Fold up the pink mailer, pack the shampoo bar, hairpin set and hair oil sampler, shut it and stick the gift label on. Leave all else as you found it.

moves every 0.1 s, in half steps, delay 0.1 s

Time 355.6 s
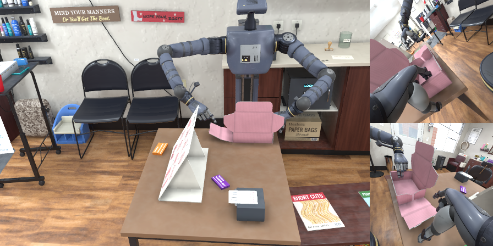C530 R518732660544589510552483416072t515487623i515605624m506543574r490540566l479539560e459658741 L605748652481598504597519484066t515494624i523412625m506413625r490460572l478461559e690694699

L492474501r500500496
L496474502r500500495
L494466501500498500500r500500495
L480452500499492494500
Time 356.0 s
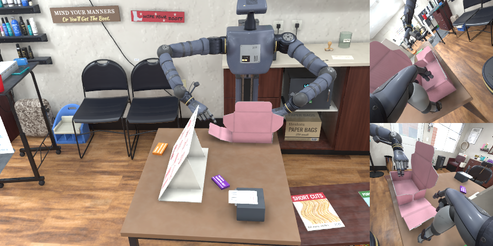C530 R518732660544589510552483416072t515487623i515605624m506543574r490540566l479539560e459658741 L603742652482598504597518486066t515494624i523412625m506413625r490460568l478461559e691691698

L466448501499486488500
L456464504498480484500
L452488505500476482500
L452510503500474482500e467478473
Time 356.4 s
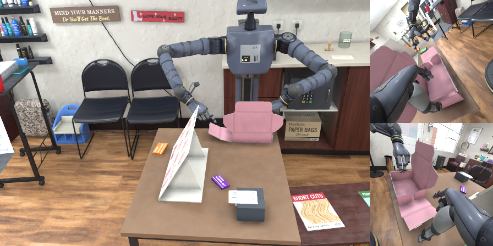C530 R518732661544589510552483416072t515487623i515605624m506543574r490540566l479539560e459658741 L595733653491600502600509498066t515494624i523412625m506413625r490460567l478461559e687685693

L458528502500478484500e466488477
L476556502499488492500e475512490
L492578503
L500576504500498500500
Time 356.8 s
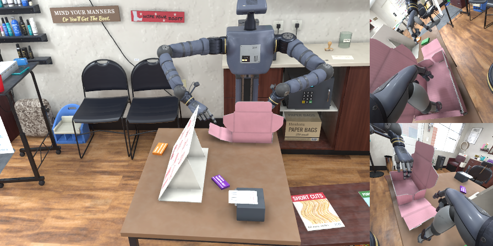C530 R518732660545589510552483416072t515487623i515605624m506543574r490540566l479539560e459658741 L589743653501600501599499511066t515494624i523412625m506413625r490460567l478461559e681687691

L502560500
L502542500
L500530502
L500526502
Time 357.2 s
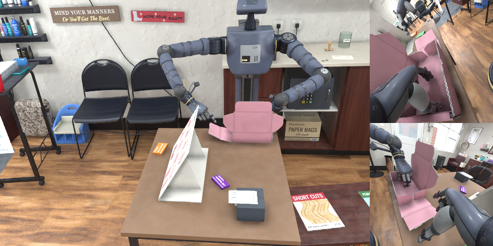C530 R518732660544589510552483416072t515487623i515605624m506543574r490540566l479539560e459658741 L589755653501600501599499512066t515494624i523412625m506413625r490460567l478461559e680692692

L502526502
L504526502m500498501
Lm500497501
hold
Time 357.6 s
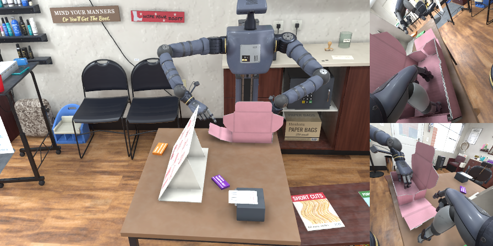C530 R518731661544589509552483416072t515487623i515605624m506543574r490540566l479539560e459658741 L588755653500600500599500512066t515495624i523413625m506415624r490460567l478461559e679692692

hold
Lt500498501m500496502
Li501499501m500495502
hold
Lm500494501
Lt500498500m500494501
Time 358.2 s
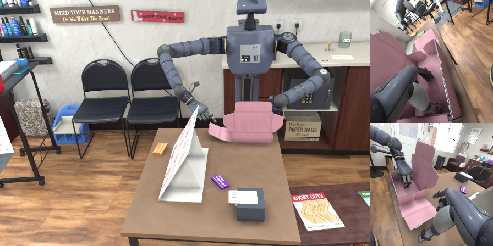C530 R518731661544589509552483416072t515487623i515605624m506543574r490540566l479539560e459658741 L588755653499600500599500512066t515494625i524413626m507414625r490460567l478461559e680692692

Li500498500m499494501
Lm499494502
hold
Lt500498500i500498499m500494501
Lm500493501
hold
Li500501500
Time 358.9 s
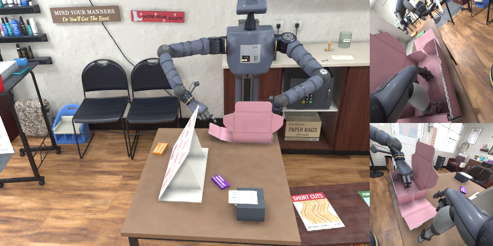C530 R518731661544589509552483416072t515487623i515605624m506543574r490540566l479539560e459658741 L588755653500600500599500512067t515494624i524411625m506414625r490460567l478461559e680692692

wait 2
Lm500492502
hold
Lt500497500
hold
Li500501500
Lm500491503
Li500502501
Li500501501
Lt499497501
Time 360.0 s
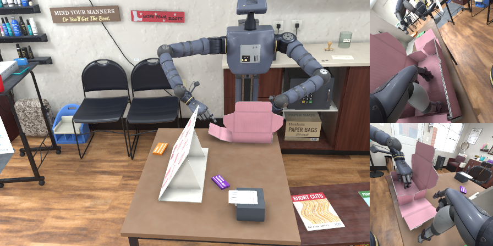C530 R518731661544589509552483416072t515487623i515605624m506543574r490540566l479539560e459658741 L588755653499600500599501512066t515494624i524413626m506413625r490460567l478461559e680692692

hold
Li500499499m499490502
Rm500500502
Ri503501500m499502515
Ri506501500m498515536 Lm500490501
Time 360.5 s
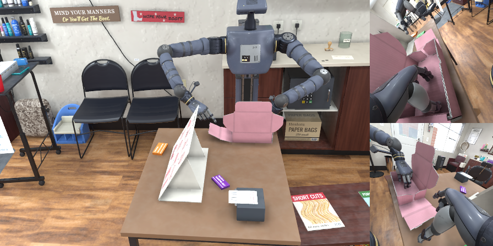C530 R518731661544589509552483416072t515487623i516605624m506543579r490540566l479539560e459658741 L588755653499600500599501512066t515493625i524412625m506413626r490460567l478461559e680692692

Ri507501500m499547546 Lt500498500
Ri505500500m501559533
Rm502542513 Lm500490501
Rm501522501
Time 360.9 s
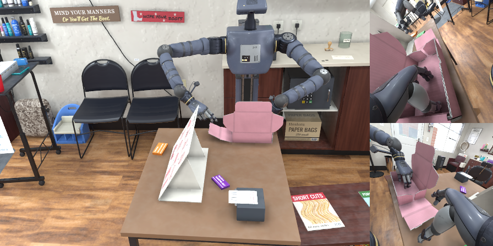C530 R518731661544589509552483416096t515487623i523606624m506598625r490540566l479539560e459658741 L588755653500600500599500512066t515493625i524412625m506413625r490460567l478461559e680692692

Rm500508500
Lm500490502
hold
hold
R498504498494490499500t500507501i501496501m500497500 Lm500489501
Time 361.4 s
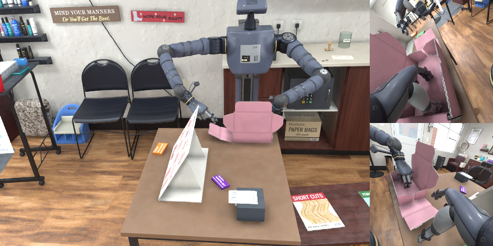C530 R518731661544589509552483416096t515487623i523606624m506606625r490540566l479539560e459658741 L588755653500600500599500512066t515493625i524412625m506413625r490460567l478461559e680692692

R496506498486480499500t500516502i501484502m500489500 Lt500499499
R496506498484478500500t500516501i500484501m500488500
R496506498484478500500t500513500i500487500m500488500
R496506500484478500500t500511500i500489500m500488500 Lm500489502
